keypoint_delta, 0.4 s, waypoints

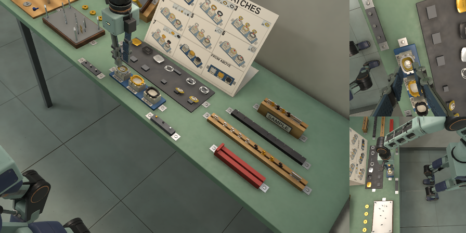R -98 706 792, 1 100 -3, 68 1 73, 23. Base. Camera 1616, 8 78 62, 99 -11 0

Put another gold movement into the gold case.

R500500500 B536500500
